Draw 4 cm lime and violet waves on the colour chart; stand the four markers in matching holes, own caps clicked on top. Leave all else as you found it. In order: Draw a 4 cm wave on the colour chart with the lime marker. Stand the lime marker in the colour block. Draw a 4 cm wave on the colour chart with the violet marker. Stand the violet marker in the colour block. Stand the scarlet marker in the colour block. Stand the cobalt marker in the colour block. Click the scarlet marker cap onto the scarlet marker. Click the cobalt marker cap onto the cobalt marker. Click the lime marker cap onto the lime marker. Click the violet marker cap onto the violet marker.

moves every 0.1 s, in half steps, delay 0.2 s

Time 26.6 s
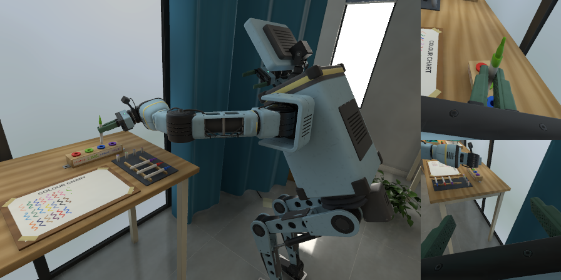C523 R552543556408523467461463584110e634595602 L391589463417531454452501588009e480564424

L499466481483504490500e498468491
L497474462469508478500e502474479
L495498449454512467500e506484471
L494512438444516461500e508486464
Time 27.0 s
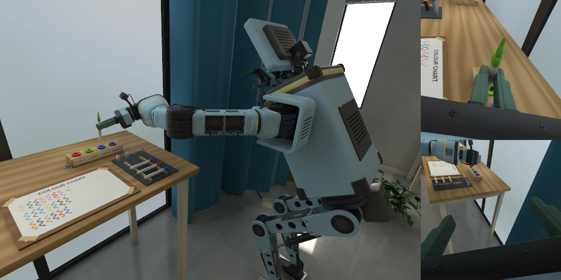C523 R552543556408523467461463584110e634596602 L391584460417532453454512588009e480560422

L494514435440520459500
L496514434441520457500
L494516435442520455500
L493516433442520455500
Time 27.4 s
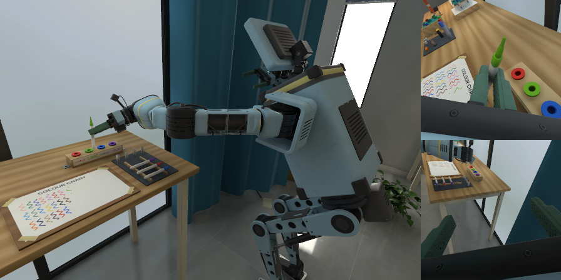C523 R552543556408523467461463584110e634595602 L390587446421535450476559578009e481557415

L493516433441522454500
L495516432443522453500
L495516432444524454500
L494516435446524453500
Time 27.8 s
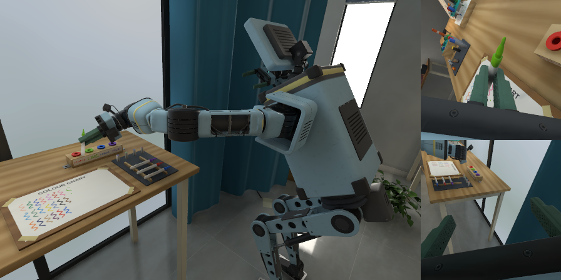C523 R552543556408523467461463584110e634596602 L389590431426539445513588545009e483556408

L493516433446524450500
L495516432448526449500e509492476
L496516434449526451500
L496516434449526451500
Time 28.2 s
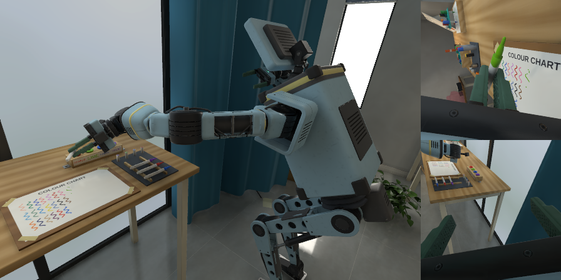C523 R552543556408523467461463584110e634596602 L387594414431542442555584496009e486556401

L493516433449528448500
L493518433451528447500
L496518436452528448500
L497522445457528452500
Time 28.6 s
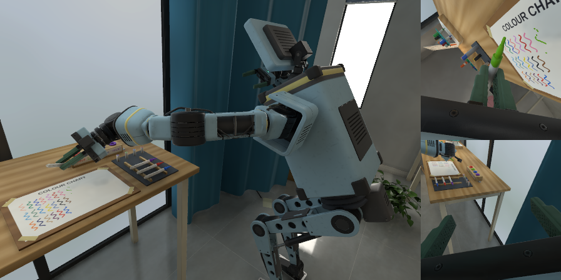C523 R552543556408523467461463584110e634596602 L386597401435545439575554460009e488556398

L497528455461526457500
L498530470471520467500
L498528487481512477500
L499516496491506487500
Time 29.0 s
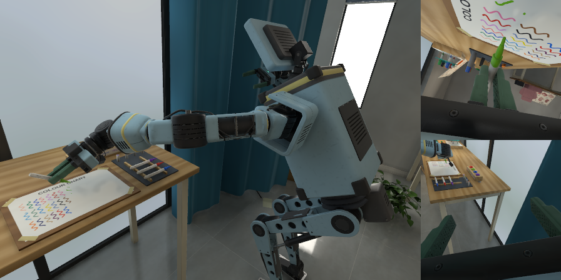C523 R552543556408524467461463584110e634596602 L385603390439548437575507434009e488557397

hold
L502500499500500500500
hold
L500504500
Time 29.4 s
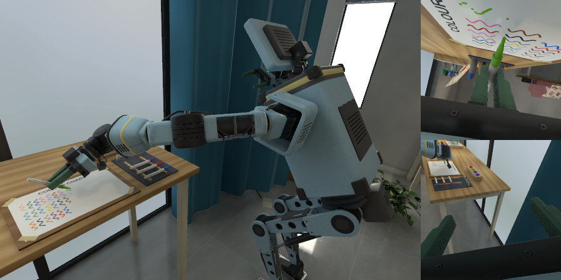C523 R552543556408523467461463584110e634596602 L385605389440549436573500432009e488558398

L497516500
L496528498
L496526498
L497516500
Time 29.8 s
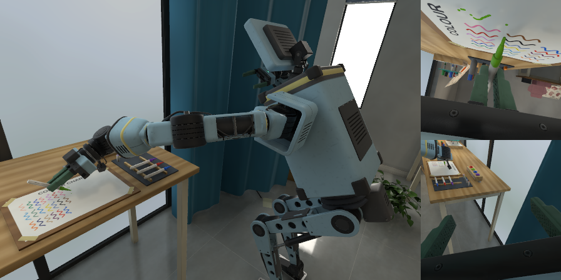C523 R552543556408523467461463584110e634596602 L385609389440549436573500432009e487559399

L494508499500502500500
L492508499
L489506498
L487506499
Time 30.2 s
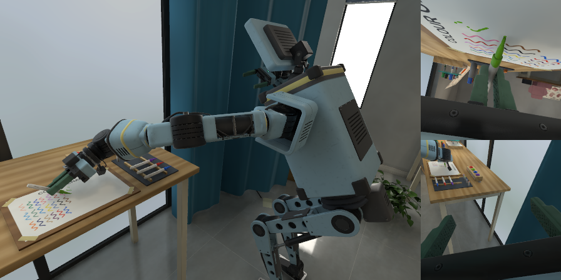C523 R553543556408523467461463584110e634596602 L384610388440549437573500431009e487559400

L490506503
L494506505
L495506511
L498506514
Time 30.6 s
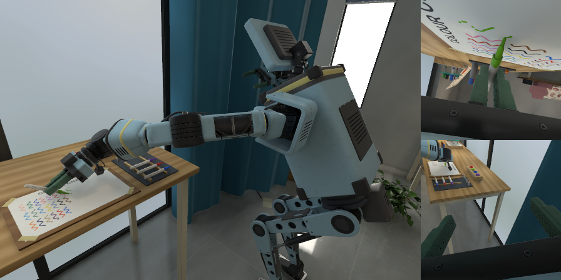C523 R553543556408523467461463584110e634596602 L383610388440549437573500431009e486560402

L497506517
L499508518
L499508518
L496508515
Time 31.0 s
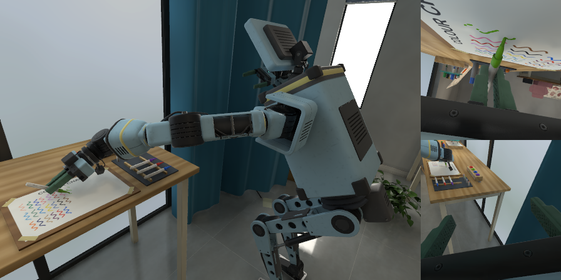C523 R552543556408523467461463584110e634596602 L383610390440548436573499431009e486560402

L494508512
L492508509
L488508507
L485506503
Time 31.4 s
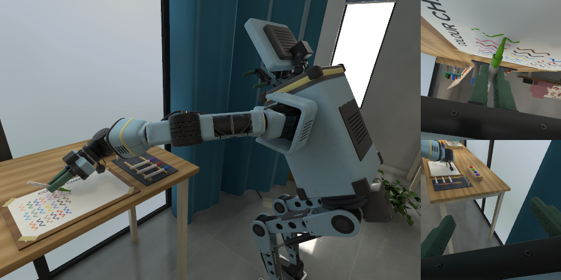C523 R553543556408523467461463584110e634596602 L382610392440549436573499431009e485560404

L484506499
L485506496
L486506498
L488506501
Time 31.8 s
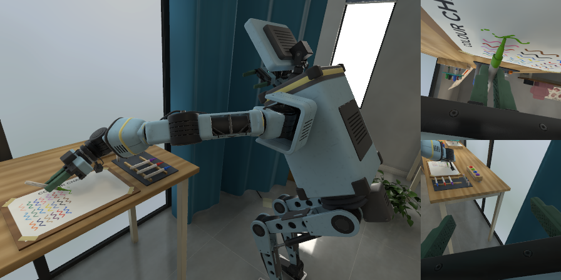C523 R553543557408523467461463584110e634596602 L380610392440549437573500431009e484560407

L492506503
L494506505
L495506511
L498506514
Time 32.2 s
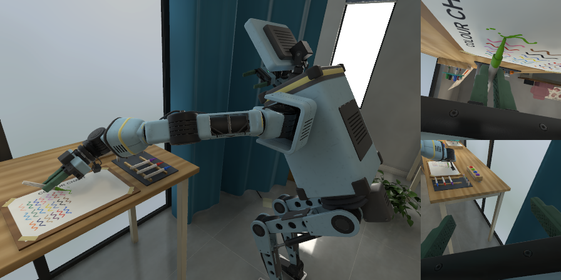C523 R553543556408523467461463584110e634596602 L379610392440549437573500431009e483561409

L499508516
L499508518
L499508518
L496508515
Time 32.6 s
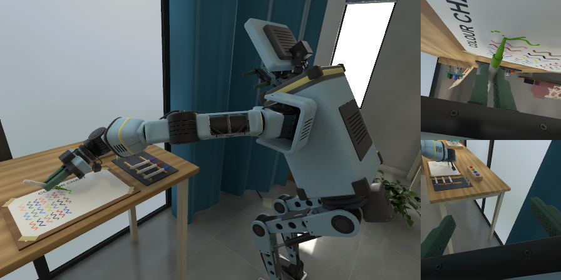C523 R553543556408523467461463584110e634596602 L379610394440548436573500431009e483561410

L495508511
L492508509
L488508507
L485506503
